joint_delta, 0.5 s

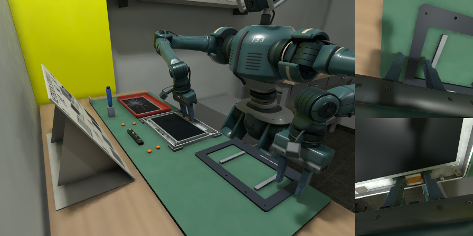R joints 95 21 -108 103 -74 77 -107, 356 -44 34, -26 -2 -97, 7 -100 0, 43. L joints 110 90 -120 114 -95 79 -152, 354 437 41, 3 0 -100, 7 -100 0, 41. Torso joints 387. Base. Camera 793 647 392, -44 -80 -41, -88 48 2

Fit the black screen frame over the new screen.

R499501499500500500500501 L481501490497490463498500 B500500500
